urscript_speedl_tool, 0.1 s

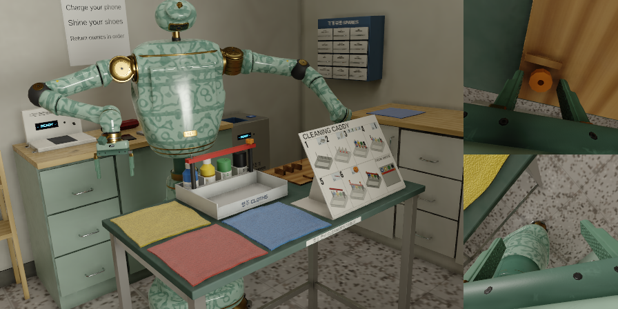R -455 496 1548, 2 99 -16, -100 0 -9, 110. L 446 581 1836, 1 100 0, -65 1 76, 50. Base. Camera 610, -1 27 96, 100 5 0

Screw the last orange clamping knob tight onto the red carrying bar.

speedl(in_tool([0.000, 0.000, 0.000, 0.00, 0.00, 0.00]), a=5) # right
rq_move(0) # right
speedl(in_tool([0.000, 0.000, 0.000, -0.04, 0.03, 0.00]), a=5) # left
rq_move(232) # left
set_base([0.000, 0.000, 0.00])
